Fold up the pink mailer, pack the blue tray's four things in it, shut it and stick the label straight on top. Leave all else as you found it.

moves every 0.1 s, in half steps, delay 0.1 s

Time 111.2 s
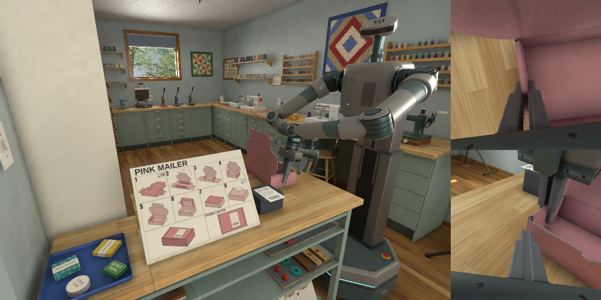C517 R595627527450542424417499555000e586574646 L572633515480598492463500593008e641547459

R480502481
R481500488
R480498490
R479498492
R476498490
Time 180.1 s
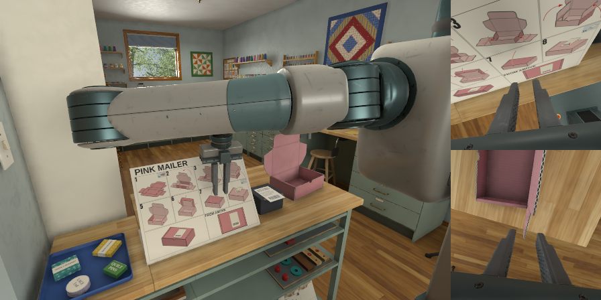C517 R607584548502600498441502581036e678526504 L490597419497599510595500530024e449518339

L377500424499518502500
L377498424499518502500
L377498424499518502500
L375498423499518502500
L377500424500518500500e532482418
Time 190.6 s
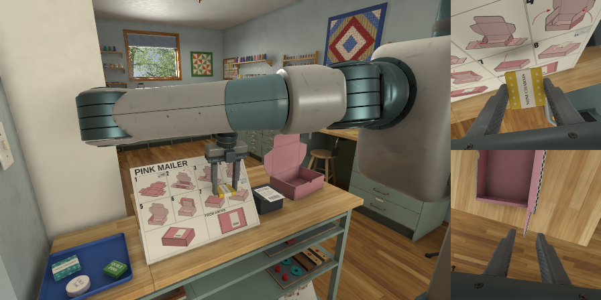C517 R607584548502600498441502581036e678526504 L503598427496599510593500536060e449522363

L627498578501484498500e544534687
L626500580501484498500e558528685
L622504582501484498500e571526678
L619506585502486501500e580524669
L616508591502486501500
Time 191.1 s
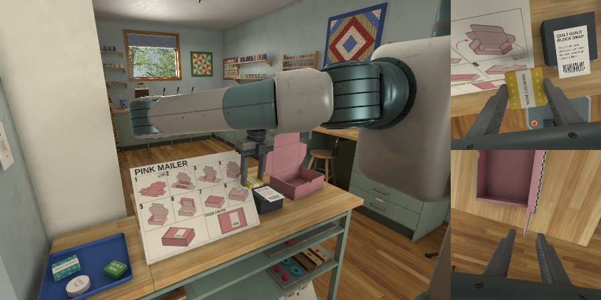C517 R607584548502600498441502581036e678526504 L528598444495599509588500547060e459528400

L612510593503488499500
L611514597501490498500
L606516597501490498500
L605518599501490498500e605522608
L604518600503490499500e607516600
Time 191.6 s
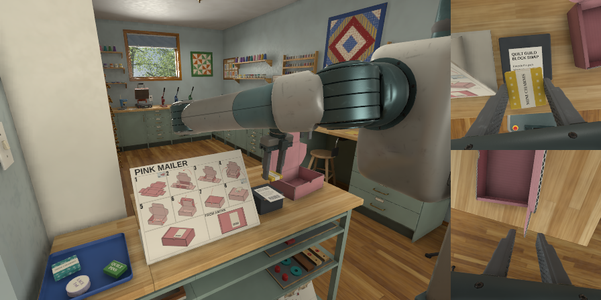C517 R608584548502600498441502581036e678526504 L550601463494599508584500554060e478534426

L603520602503492499500
L602522601502494501500
L603524600502494501500
L604524596
L605526594503498499500
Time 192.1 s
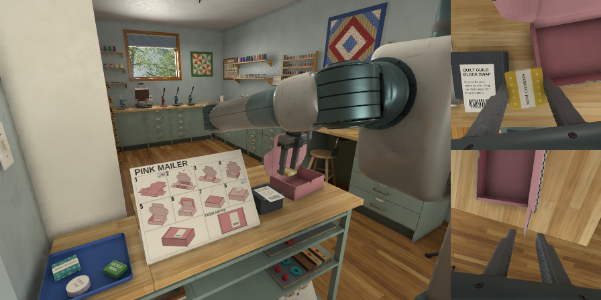C517 R608584548502600498441502581036e679526504 L571606484493599508581501559060e501537444

L606528592
L607528591
L607530591
L599526584
L584522570
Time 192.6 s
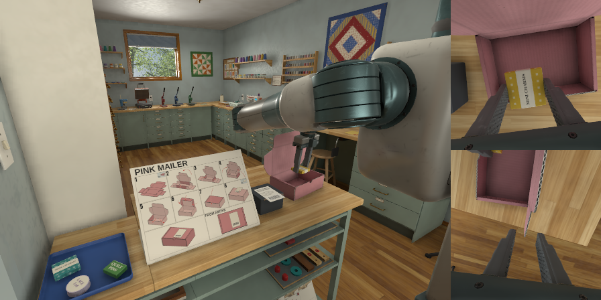C517 R608584549501600498441502581036e679526504 L592612504494600508581501559060e527540454

L558514551
L532508529
hold
hold
hold
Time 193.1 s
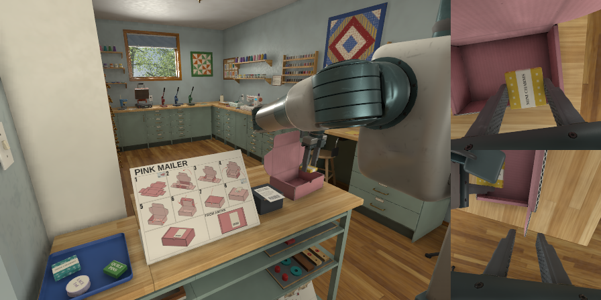C517 R608584548501600498441502581036e678526504 L602615512494599508581500559060e537540457

hold
hold
hold
L497498496
L496496496
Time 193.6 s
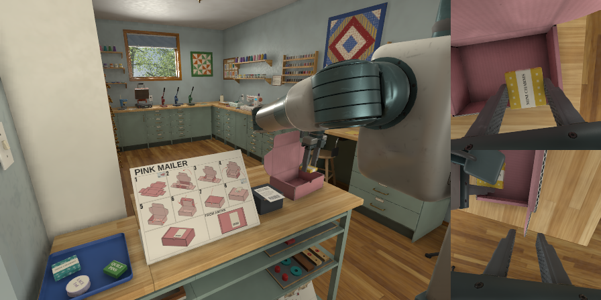C517 R608584549501600498441502581036e678526504 L602615512494599509581500559060e537540457

hold
hold
hold
L496516498
L496536498
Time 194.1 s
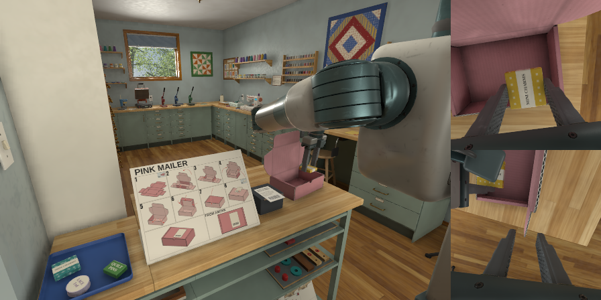C517 R608584548501600498441502581036e678526504 L602615512494599509581500559060e537540456

L495562497
L495578497
L495588497
L496586498500500500500
L499572497
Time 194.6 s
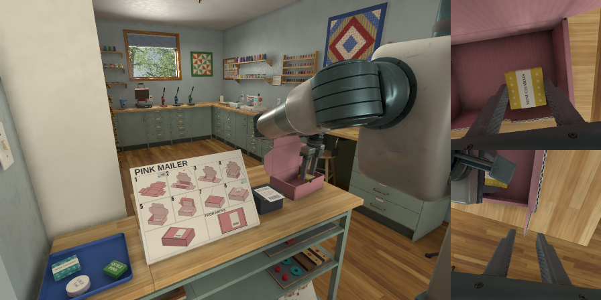C517 R608584549501600498441502581036e678526504 L601630512494599508581500559060e539548454

L497554496
L499530497
hold
hold
hold
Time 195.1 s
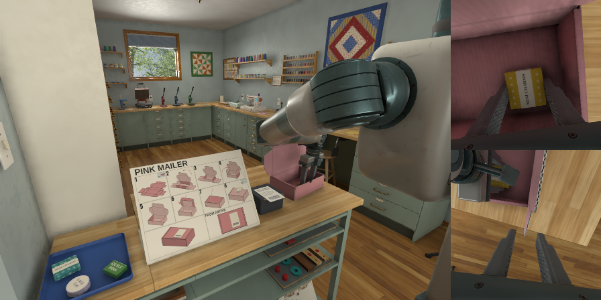C517 R608584548501600498441502581036e678526504 L601637512494599508581500559060e541552453

hold
L499498497500500500516
hold
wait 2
L499490497
L499476497
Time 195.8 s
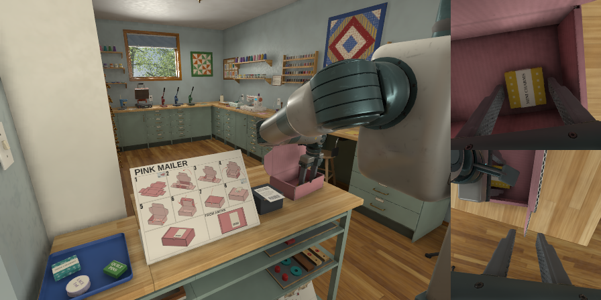C517 R608584549501600498441502581036e678526504 L601637512494599508581500559076e541552453

L499454497
L499430497
L499410497
L499398497
L480404481
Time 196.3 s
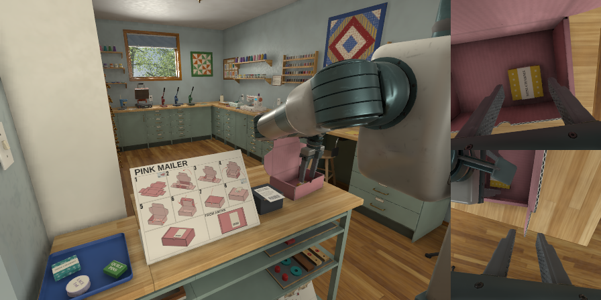C517 R608584548501600498441502581036e678526504 L601624513494599509581500559076e538545455

L450422453
L417442428
L398454412
L390458406
L391460404e374482453
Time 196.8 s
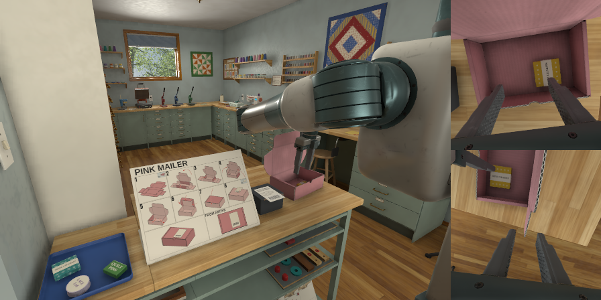C517 R608584548501600498441502581036e678526504 L587611500494599509581499559076e517540451

L392462402e376478448
L393464400497502501500
L395468397497506501500
L396472395497510501500
L397474391497514501500
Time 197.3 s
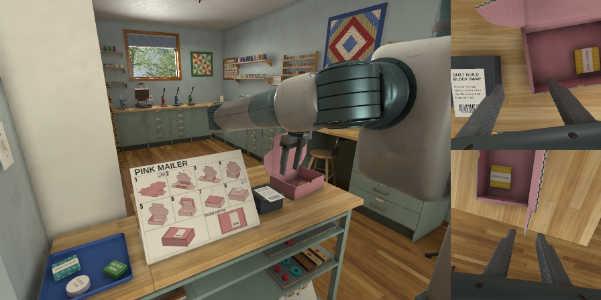C517 R608584549501600498441502581036e679526504 L566604481494599509582500557076e493536439

L398476390497516501500
L400478391496516500500
L399478392496518500500e400474400
L397480393496520500500e403472390
L396482395495522502500e403470381
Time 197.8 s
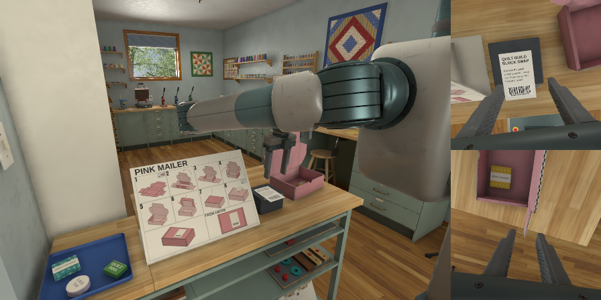C517 R608584548501600498441502581036e679526504 L546600460495599509588500547076e472531419

L393486396495522502500e410474371
L390486401496524503500e415472360
L389488405497526501500e420472345
L384490409497528501500e431470337
L382494413496530500500e443472331
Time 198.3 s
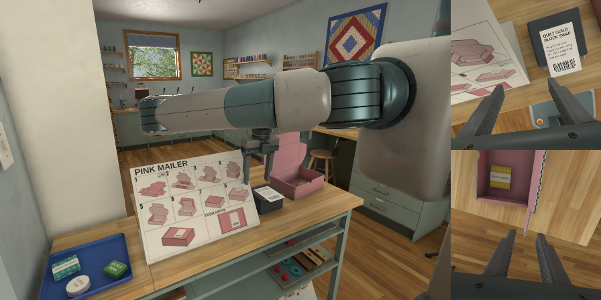C517 R607584548501600498441502581036e678526504 L523597440496600508595502531076e455526389

L381496417496532500500e455468329
L380498418495532502500
L379500420495534502500
L378500422497534501500
L376500421497536501500
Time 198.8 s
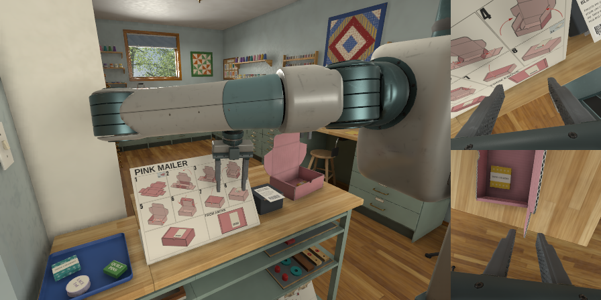C517 R607584548502600498441502581036e678526504 L499597424497600506600502508076e448520354

L376500421497536501500
L376500421496536503500
L378498422496534503500
L377498424496534503500
L377498424496534503500
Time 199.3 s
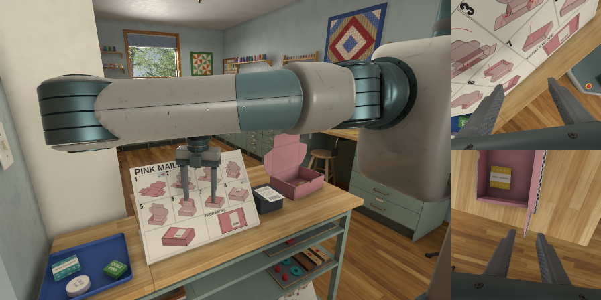C517 R607584548502600498441502581036e678526504 L474598408498600504599502484076e452515324

L375500423496536503500
L376502426496536503500
L373504428495534502500e521492444
L372508435496534500500e516496459
L370510438497532501500e509502473
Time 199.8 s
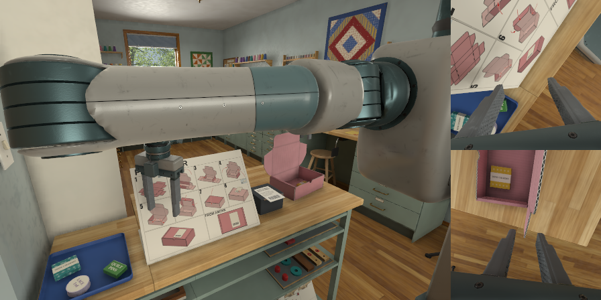C517 R607584548502600498441502581036e678526504 L448599393499600502592502461076e458511309

L367514444497532501500
L366518450496530503500
L365522453496528503500
L366524461496528503500
L364526464498528504500
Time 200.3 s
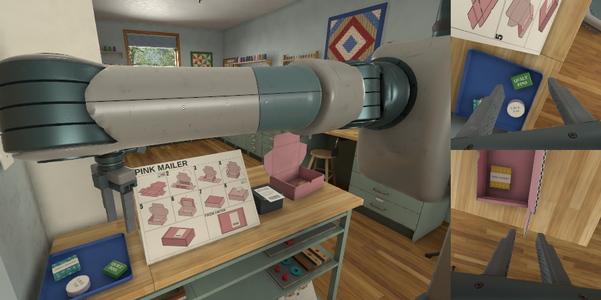C517 R607584548502600498441502581036e678526504 L421603383499600500582501443076e458512309

L365528467498528504500
L366536474498526504500
L370548483496524503500
L386568502496522503500
L405588525498518504500
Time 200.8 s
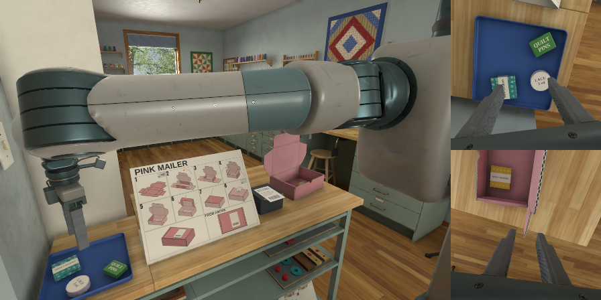C517 R607584548502600498441502581036e678526504 L394612378499600499571500429076e453516323

L428592538498512504500
L449584540498508504500e485548617
L469562531e491540591
R504498497
L496512509501502503500
